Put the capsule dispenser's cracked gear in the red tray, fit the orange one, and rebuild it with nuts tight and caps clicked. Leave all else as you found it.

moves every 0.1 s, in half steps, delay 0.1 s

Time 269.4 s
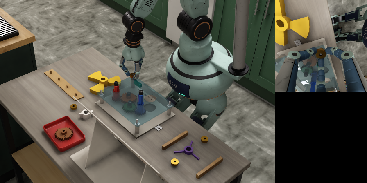C539 R498760605500600500600500497024t500480647i517510647m483510647e545627626

R500504500500516500500t500510497i490493496m511494496
R500500500500574500500t500514494i484490492m517491492
R500500500500606500500t500515493i482490490m517490490
R500500500500616500500t500514494i483492491m515490491
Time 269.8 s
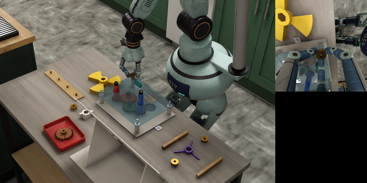C539 R498761605500600500599500490022t500481647i517508646m484510646e544627626

R500500500502616500500t500515493i481492490m517488490
R500500500502618500500t500516492i479491488m518487488
R502500500500618500500t500517491i478491487m519486487
R500500500500618500500
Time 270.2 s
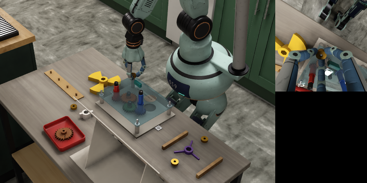C539 R498761605500600500555500417021t500481646i517508646m485510646e544627626

R500500500502616500500t500517492i478491488
R500500500502616500500
R500500500500618500500
R500500500500616500500
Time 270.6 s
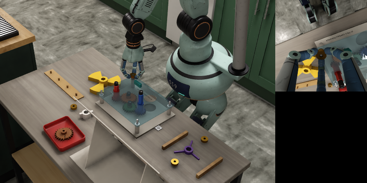C539 R498761605500600500470500405020t500482646i516508646m485510646e544627626

R500500500500616500500
R500500500502618500500
R500500500502616500500i478492488m519485488
R500500500500616500500
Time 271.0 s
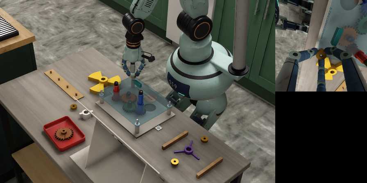C539 R498761605500600500407500464020t500482646i516508646m485510646e544627626

R500500500500618500500
R500500500500618500500
R500500500500618500500
R500500500502618500500
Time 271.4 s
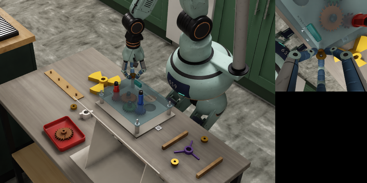C539 R498761605500600500419500559021t500482646i516509646m484510646e544627626

R500500500502616500500
R502500502500618500500
R502500502500616500500
R502500500502616500500
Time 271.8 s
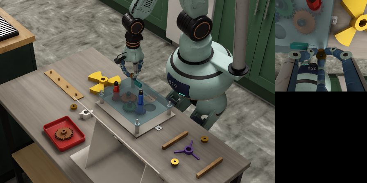C539 R498761605500600500484500599021t500482646i516509646m484510646e544627626

R502500500502616500500
R502500500502618500500
R502500500500590500500i478492488m520485487
R502500500500542500500
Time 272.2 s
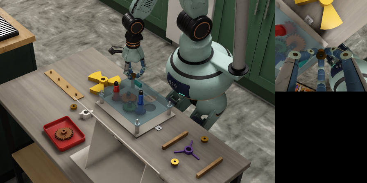C539 R498761605500600500567500574021t500482646i516509646m484509646e544627626

hold
hold
R502500500500500500500t500513494i483494492m515488491
Rt500504498i494498497m505496497
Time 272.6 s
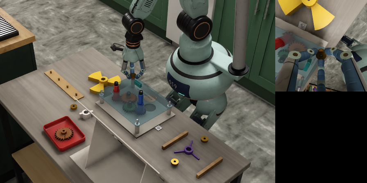C539 R498761605500600500580500560021t500482646i516509646m484509646e544627626

Rt500499500i501500500m499500500
Rt500497500i503502500m497502500
Rt500496500i504503500m496502500
hold
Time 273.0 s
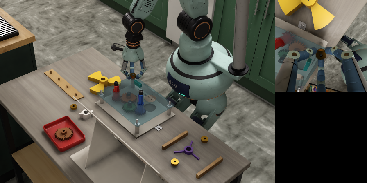C539 R498761605500600500580500560026t500478647i518510646m482510647e544627626

hold
Rt500499500m498501500
R500498500500492500500t500499500
R500494500500450500500
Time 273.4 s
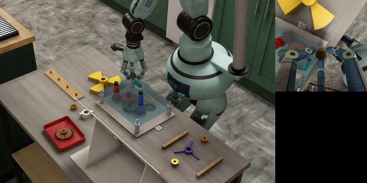C539 R498761605500600500579500561032t500476647i521512646m479512647e544627626

R500490500500406500500i501501500
R500492498500386500500
R500498500498384500500
R498500500498384500500
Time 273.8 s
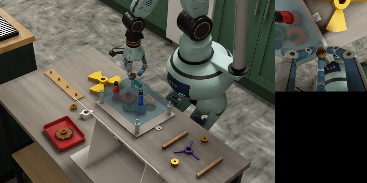C539 R499759605500600500522500598034t500475647i521513646m478512647e545627627

R500500500500384500500
R500500500500384500500
R500500500498384500500
R500500500498384498500
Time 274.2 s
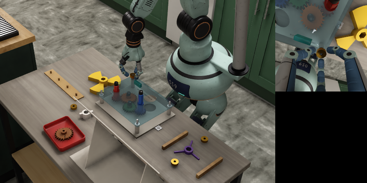C539 R498759605500600500438500578034t500475647i522513646m478512647e545627627

R500500500500384500500
R500500500500384500500
R500500500500384500500
R500500500500382500500
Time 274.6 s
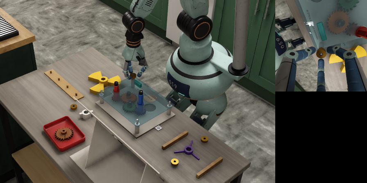C539 R498759605500600500400500501034t500475647i522513646m478512647e545627627

R500500500498384500500
R500500500498382498500
R500500502500382500500
R500500500500384500500
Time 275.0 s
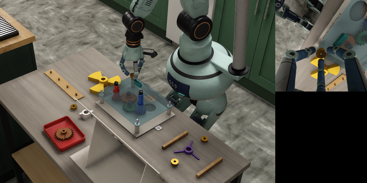C539 R498759605500600500437500423034t500475647i522513646m478512647e545627627

R500500500500384500500
R500500500500384500500
R500500500500384500500
R500500500498384500500
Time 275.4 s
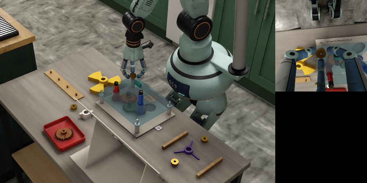C539 R498759605500600500520500402034t500475647i522513646m478512647e545627627

R500500500498384500500
R500500500500384500500
R500500500500384500500t500506500i496497500m505497500
R500506500500384500500t500503500i499499500m502499500
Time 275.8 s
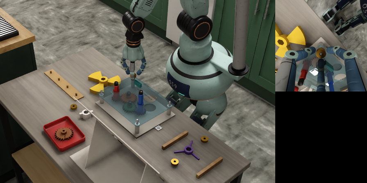C539 R498759605500600500589500454034t500475647i522513646m478512647e545627627

R500510500500390500500t500507498i492495497m509495497
R500508500500432500500t500501500i496498500m504498500
R500504500500486500500t500500501m501500500
R500500500500546500500t500503499i498498499m504498498
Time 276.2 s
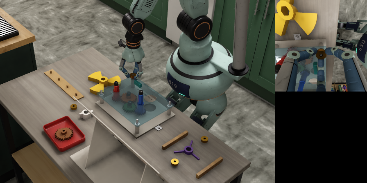C539 R498761605500600500599500515024t500480646i517510646m482510646e544627626

R500500500500594500500t500511495i489494494m513493493
R500500500500614500500t500517491i482490488m519489488
R500500500500616500500t500514493i484492491m515490491
R502500500502616500500t500515492i482492490m516489490
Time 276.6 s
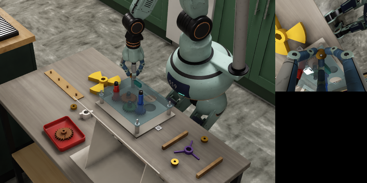C539 R498761605500600500586500448021t500481646i517508645m485509645e544627626

R502500500502618500500t500516493m517488490
R500498500500618500500i482492490
R500498500500618500500t500516492
R502500500502618500500
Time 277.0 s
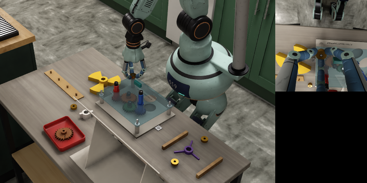C539 R498761605500600500513500401021t500481646i516509645m484509645e544627626

R502500500502616500500
R500498500500616500500
R500498500500618500500
R500500498500618500500
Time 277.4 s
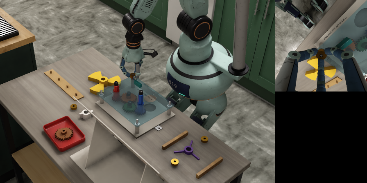C539 R498761605500600500424500435021t500481646i517509645m484510645e544627626

R500500498502616500500
R500498500502616500500
R500500500500618500500
R500500500500618500500
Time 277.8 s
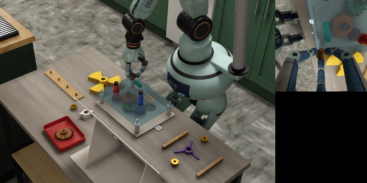C539 R498761605500600500400500507021t500481646i516509645m484509645e543627626

R500498500500618500500
R500500500500618500500
R500500500502618500500
R500498500502616500500
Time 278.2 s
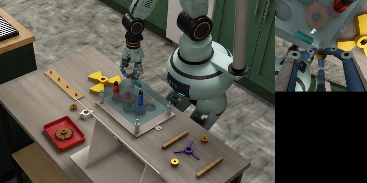C539 R498761605500600500454500589021t500481646i516509645m484509645e543627626

R500500500502614500500
R500500500500616502500
R500498500500618502500
R500500500502618500500
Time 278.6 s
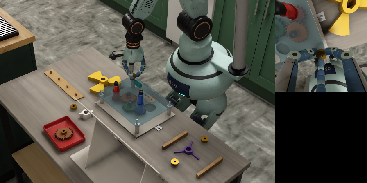C539 R498761605500600499539501592021t500481646i516509645m484509645e544627626

R500500500502610498500
R500498500500566500500
hold
R502500500500504500500t500512494i485492492m514490492
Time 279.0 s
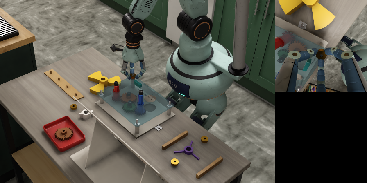C539 R498761605500600499580500560021t500482646i516509645m484509645e543627626

Rt500510496i488494494m511492494
hold
Rt500509496i490495495m509493495
Rt500503499i496498499m503498499
R500500500t500499500i501501500m499501500
Rt500497500i502502500m497502500
R500500500
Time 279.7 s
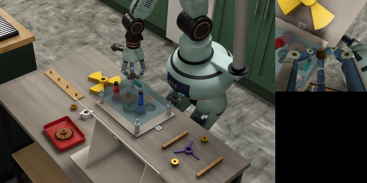C539 R498761605500600500580500560024t500479646i518510646m483510646e543627626

Ri501501500
R500498500500492500500
R500494500500450500500t500499500i501501501m498501501
R500490500500406500500t500498500i502501501
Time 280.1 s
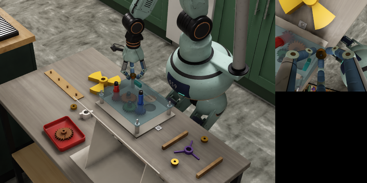C539 R498761605500600500575500566028t500478646i519511645m481511645e544627626

R500492500498388500500i502501501m498502501
R500498500498384500500
R500500500500384500500i501501500
R500500500500382500500
